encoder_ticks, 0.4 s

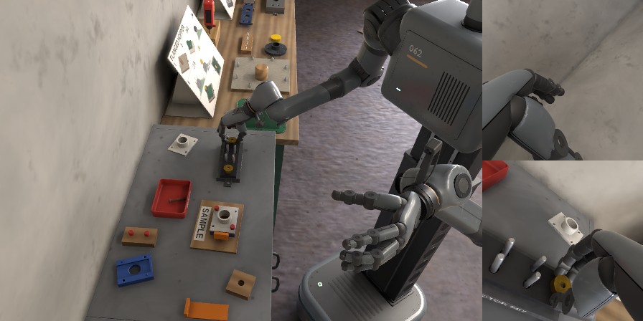R joints -27 23 0 115 -7 -63 53, 387 -449 948, 0 -1 -100, 72 -69 0, 22, tips 14 28 123, 25 65 125, 6 67 125, -14 42 57. L joints -2 21 -18 137 -30 -48 123, 553 189 1357, 83 -55 -7, -55 -82 -14, 96, tips 17 13 122, 29 -106 123, 6 -107 125, -18 -107 121. Torso joints 856. Base. Camera 902 435 1890, -37 -59 -71, -86 52 1
1746,2309,2053,3357,1972,1326,2649,22,14,28,123,25,65,125,6,67,125,-14,42,57,2024,2291,1842,3603,1707,1500,3448,96,17,13,122,29,-106,123,6,-107,125,-18,-107,121,856,0,0,2048

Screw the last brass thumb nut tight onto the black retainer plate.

1747,2309,2058,3371,1974,1308,2649,29,14,22,123,26,70,125,6,71,125,-13,42,57,2023,2292,1842,3603,1707,1500,3448,96,17,13,122,29,-106,124,6,-107,125,-18,-107,121,856,0,0,2048
